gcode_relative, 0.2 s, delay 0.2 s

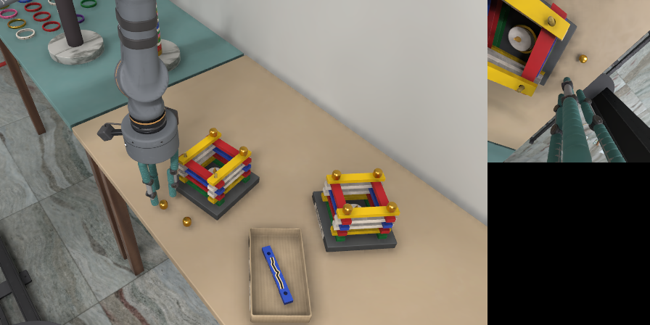R 496 -54 56, 0 0 -100, -8 -100 0, 33. Camera 256 -592 760, 45 51 -73, 78 -63 4

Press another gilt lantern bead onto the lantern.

G91 G1 X0.7 Y-0.2 Z-1.6
